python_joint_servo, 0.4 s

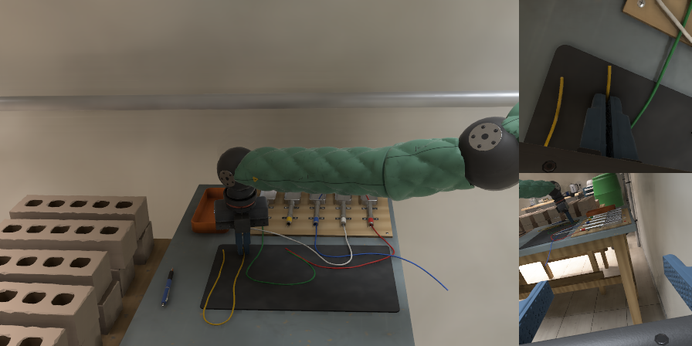R joints -26 13 -11 121 88 -41 100, 474 -50 931, 56 83 -7, 83 -56 -3, 110. L joints 33 46 -16 44 57 -74 126, 785 833 837, 16 -9 -98, -47 -88 0, 3. Torso joints 902. Camera -309 1452 1544, 79 -48 -39, -54 -84 -5
right.servo_j([-0.454, 0.230, -0.190, 2.109, 1.533, -0.709, 1.744])
right.gripper.move(0.110)
left.servo_j([0.584, 0.811, -0.278, 0.761, 0.991, -1.287, 2.204])
left.gripper.move(0.003)
torso.move(0.902)

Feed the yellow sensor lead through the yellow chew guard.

right.servo_j([-0.454, 0.231, -0.189, 2.111, 1.533, -0.709, 1.745])
left.servo_j([0.545, 0.835, -0.275, 0.867, 1.014, -1.328, 2.210])
left.gripper.move(0.006)
